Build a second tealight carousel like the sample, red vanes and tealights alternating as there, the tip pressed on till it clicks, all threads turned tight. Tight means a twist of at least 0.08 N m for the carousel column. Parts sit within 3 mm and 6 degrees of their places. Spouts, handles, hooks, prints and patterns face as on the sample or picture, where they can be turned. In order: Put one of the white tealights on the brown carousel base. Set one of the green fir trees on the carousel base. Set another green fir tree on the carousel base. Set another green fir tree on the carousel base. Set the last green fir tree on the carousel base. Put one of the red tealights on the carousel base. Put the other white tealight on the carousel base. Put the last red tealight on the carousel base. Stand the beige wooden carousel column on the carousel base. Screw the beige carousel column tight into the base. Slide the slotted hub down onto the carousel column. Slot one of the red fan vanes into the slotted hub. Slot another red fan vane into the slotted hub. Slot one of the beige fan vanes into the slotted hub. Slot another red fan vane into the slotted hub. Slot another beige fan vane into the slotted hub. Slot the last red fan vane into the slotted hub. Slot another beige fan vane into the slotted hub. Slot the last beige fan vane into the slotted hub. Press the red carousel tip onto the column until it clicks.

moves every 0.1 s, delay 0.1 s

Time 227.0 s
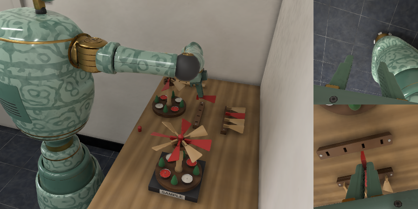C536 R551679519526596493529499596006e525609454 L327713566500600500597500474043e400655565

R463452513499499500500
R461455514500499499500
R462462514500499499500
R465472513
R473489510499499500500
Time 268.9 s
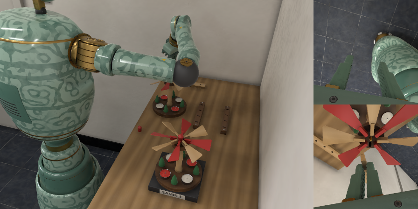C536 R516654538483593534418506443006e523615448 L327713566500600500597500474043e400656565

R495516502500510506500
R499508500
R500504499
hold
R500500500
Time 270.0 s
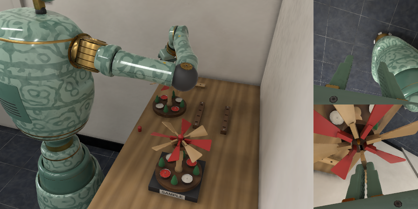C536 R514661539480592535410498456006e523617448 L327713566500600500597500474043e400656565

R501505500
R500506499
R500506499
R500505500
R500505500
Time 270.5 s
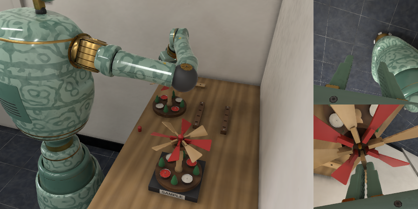C536 R515664539480592534410497456006e523618448 L327713566500600500597500474043e400656565

R500505499
R500507499
R500509499
R500511499
R500513498
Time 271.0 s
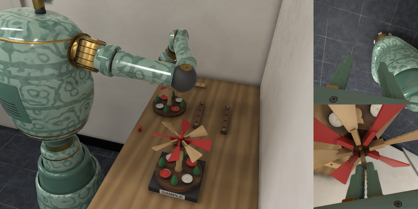C536 R514665540480591536410498456006e523618448 L327713565500600500597500474043e400656565

R501513498
R501511497
R501500499500500500500
hold
hold
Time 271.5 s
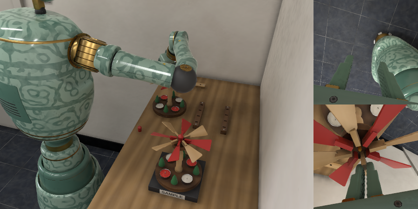C536 R514666540480591536410498456006e523619448 L327713566500600500597500474043e400656565

hold
hold
hold
R500500499503500502500
R500499498507499503500
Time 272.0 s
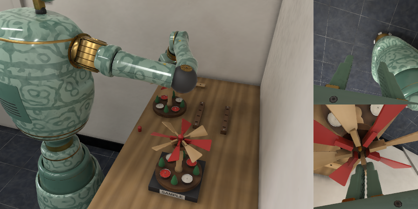C536 R515666540479590538410498456006e523619447 L327713566500600500597500474043e400656565

R500499498509499504500
R500499499508499504500
R500499499508500505500
R500498499509500505500
R500498498509500505500
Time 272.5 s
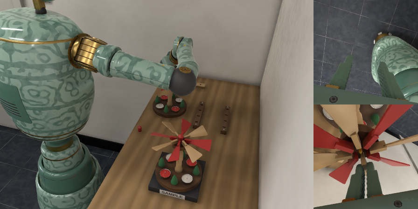C536 R515666539473582551411498455006e521617440 L327713566500600500597500474043e400656565

R500498498508499504500
R500499499505499502500
hold
hold
hold
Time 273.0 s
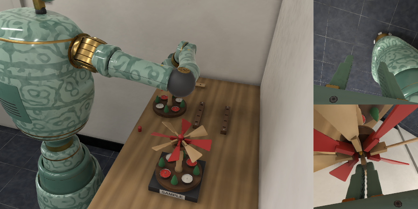C536 R515665539470577557411499454006e520615437 L327713566500600500597500474043e400656565

hold
hold
R499500501
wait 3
R500502500
R500505500
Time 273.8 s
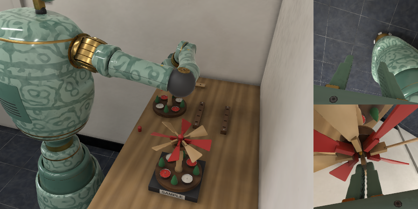C536 R515665539470577556411499454006e520615437 L327713565500600500597500474043e400656565

R499507500
R499508500
R500508500
R500508500
R499508500
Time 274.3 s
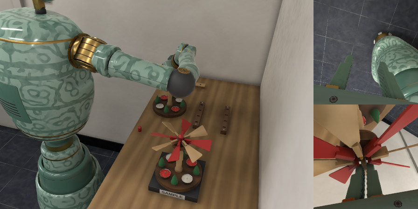C536 R515667539470576557411499454006e520616437 L327713565500600500597500474043e400656565

hold
hold
R500504500498501500500
R500501500497502500500
hold
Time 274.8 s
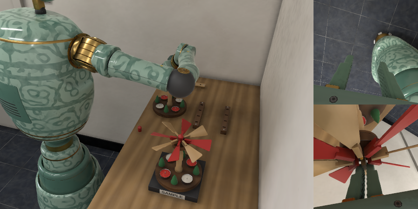C536 R515667539471577557411499455006e520616437 L327713565500600500597500474043e400656565

R500500500
hold
hold
R500500500500500500510
R500500500500500500504
hold
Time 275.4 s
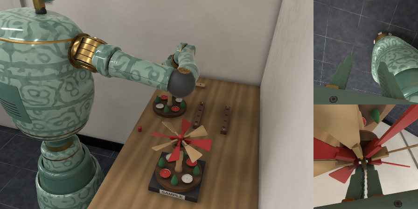C536 R515667539471577556410498456014e520616437 L327713566500600500597500474043e400656565

hold
hold
hold
hold
hold
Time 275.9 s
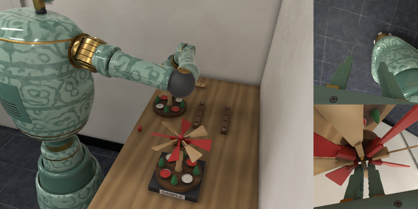C536 R515667539471577556410498456010e520616437 L327713566500600500597500474043e400656565

R499486499499497497500
R498473497498493494500
R495469492498489492500
R492474486498486491500
R487484477497484490500
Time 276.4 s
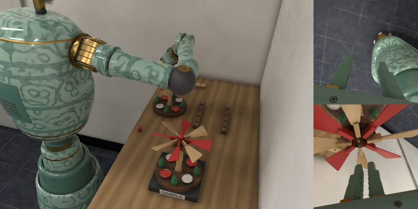C536 R514657537471581551416504446010e520614437 L327713566500600500597500474043e400656565

R482494470496482490500
R476507463496478489500
R472517457495474488500
R470525453495471489500
R469530451494469489500
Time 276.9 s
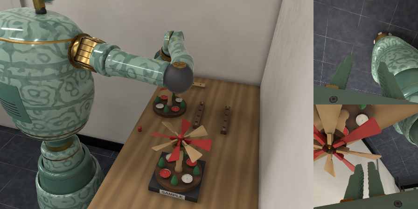C536 R502659519473590534445514418010e517607429 L327713565500600500597500474043e400656565

R470534451494467491500
R471536453493467492500
R474539458493468494500
R478541464494469496500
R483543472494471498500
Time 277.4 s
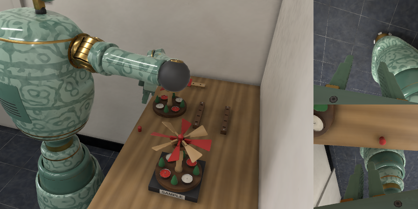C536 R487679495474596508502508400010e513602424 L327713565500600500597500474043e400656565

R489543480494473498500
R494539488495479499500
R497532494497485500500
R499518497498492500500
R500506499
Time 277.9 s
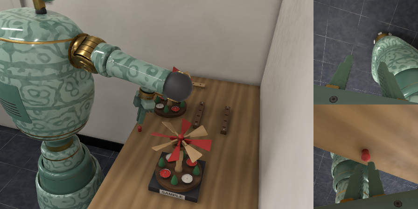C536 R483699488476597490540500408010e517615430 L327713566500600500597500474043e400656565

R500500500
hold
hold
hold
R500499500
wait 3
R500509500501500500523
R500517499
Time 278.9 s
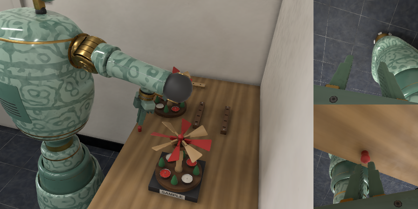C536 R483699487476597489541500409010e517617431 L327713566500600500597500474043e400656565

R500517499
R500510500
R500505500
hold
hold
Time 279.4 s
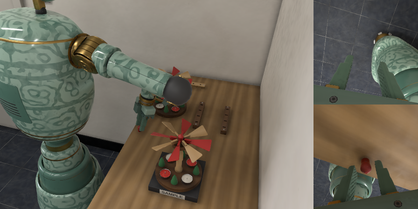C536 R483706487476597490541500409033e517620432 L327713566500600500597500474043e400656565

hold
R500499500500500500468
hold
hold
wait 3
R500487500
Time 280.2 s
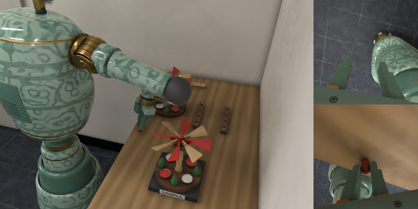C536 R483705487476597490541500409017e517620432 L327713566500600500597500474043e400656565

R501473502
R506458507
R511449513499499500500
R518444521
R523445528
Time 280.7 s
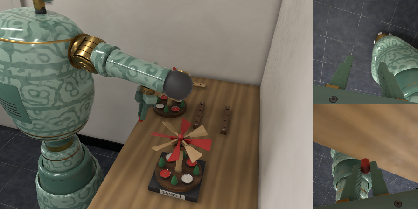C536 R485690490477597490541500409017e517613430 L327713565500600500597500474043e400656565

R527449535e510505522
R530453539e512510532
R532454541500499500500
R532456542
R533459543
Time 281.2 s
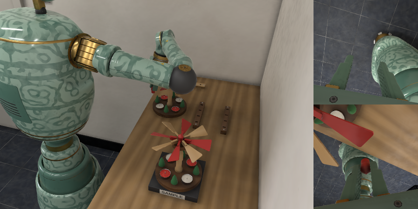C536 R500663508476597490542500409017e522615442 L327713566500600500597500474043e400655565

R532464543499500500500
R529477538
R525493532
R517513522
R511527514501499499500
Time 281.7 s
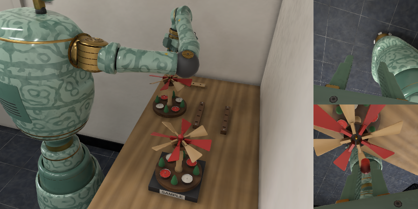C536 R516649528476596488542500409017e526613464 L327713566500600500597500474043e400656565

R505527506
R502518502
R500509500
R499504500
hold
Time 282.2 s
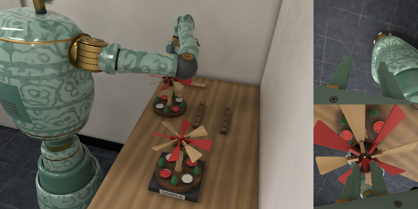C536 R519659531477597489543500410017e525617466 L327713566500600500597500474043e400656565

R500500500
hold
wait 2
R499501499501500502500
R499502499502500504500
R499504499
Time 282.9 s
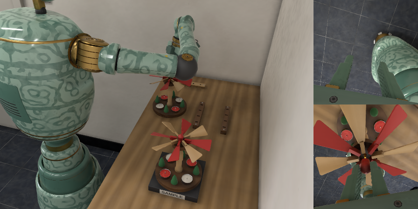C536 R518660531475596490543502410017e525618466 L327713566500600500597500474043e400655565

R499505499
R499506500
R500506500
R500505500
R499505499
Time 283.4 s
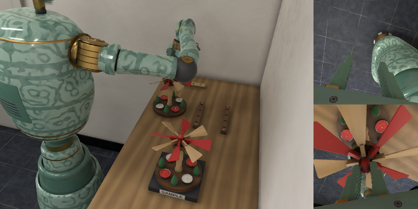C536 R518663531473596491543503410017e525620465 L327713566500600500597500474043e400656565

R499506499
R499506500
R500505500
R500507500
R500509500
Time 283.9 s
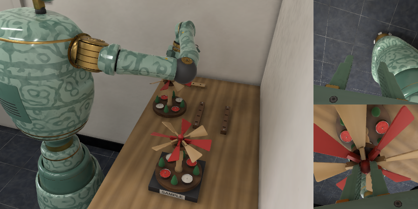C536 R518665531473596491543503410017e525621465 L327713565500600500597500474043e400655565

R500510500
R499510500500500500500
hold
R500500500
hold
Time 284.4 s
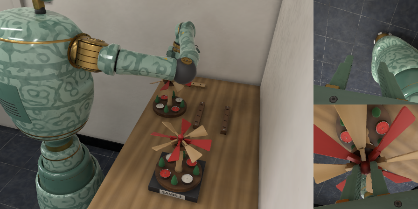C536 R518666531473596491543503410017e525621465 L327713565500600500597500474043e400655565

hold
hold
hold
hold
R499500500500500500510
R499500500500500500509
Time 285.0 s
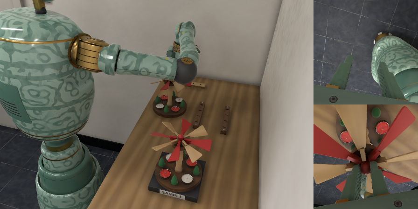C536 R518666531473596491543503410018e525621465 L327713566500600500597500474043e400656565

hold
hold
hold
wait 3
R499500499
R499501499
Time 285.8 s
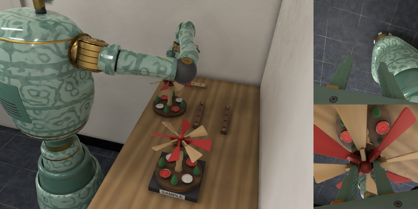C536 R518666531473596491543503410026e525621465 L327713566500600500597500474043e400656565

hold
hold
R498490499500500500528
R495481497501500499500
R486483491503500495500
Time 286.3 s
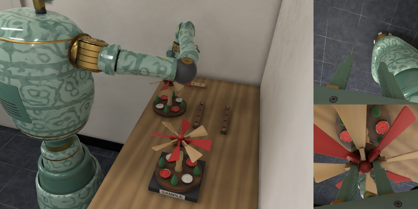C536 R518663531474596491543503410043e525619464 L327713566500600500597500474043e400656565

R475492486504499491500
R465498480505499487500
R460500478506499485500
R465504481505499487500
R475509487504500491500
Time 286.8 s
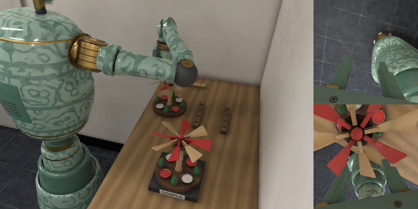C536 R504660524491600497545502410054e524619456 L327713566500600500597500474043e400655565

R487519493
R495526497500500499500
R499523499
R499514500
R499506500
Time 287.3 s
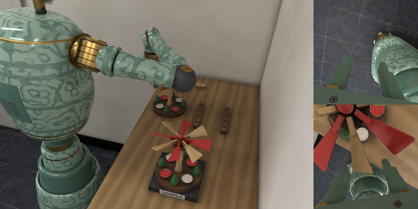C536 R497670520500600500545500411054e523623453 L327713566500600500597500474043e400656565

R500502500
hold
hold
R500499500500500500482
hold
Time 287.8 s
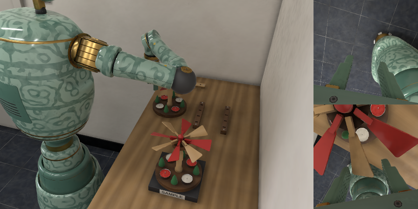C536 R497671520500600500545500411054e523623453 L327713566500600500597500474043e400656565

hold
hold
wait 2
R499500500500500500510
hold
hold
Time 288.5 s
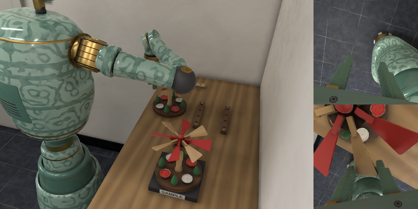C536 R497671520500600500545500411046e523623453 L327713566500600500597500474043e400656565

hold
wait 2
R500486499
R500472498
R499464495
R496464489
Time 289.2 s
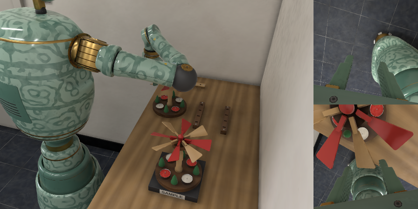C536 R497662519500600500545500411046e524619453 L327713566500600500597500474043e400655565

R493463477
R491463467
R491475469
R493490478
R496499489
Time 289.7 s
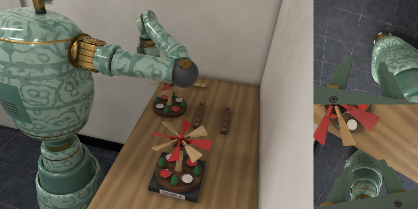C536 R493648507500600501545501411046e522611443 L327713565500600500597500474043e400655565

hold
hold
hold
hold
hold
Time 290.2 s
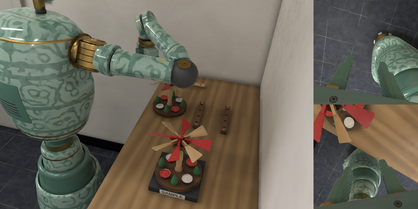C536 R493648506499600500545501411046e522611442 L327713566500600500597500474043e400656565

hold
hold
hold
hold
hold
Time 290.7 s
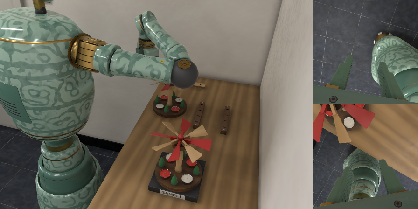C536 R493648506499600500545501411046e522611442 L327713566500600500597500474043e400656565

done
